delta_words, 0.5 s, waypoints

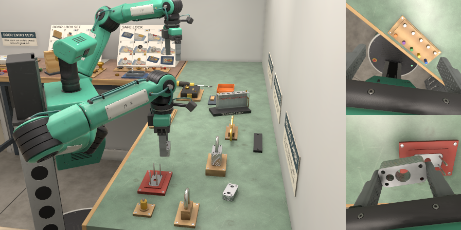R -41 513 1003, 1 100 -1, -4 -1 -100, 64. L -8 343 1560, 0 100 0, 36 0 -93, 110. Base. Camera 615, -1 37 93, 100 2 0

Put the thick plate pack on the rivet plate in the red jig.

R left 20 down 7 near 49 cw 8 close 10 L right 1 B500500500
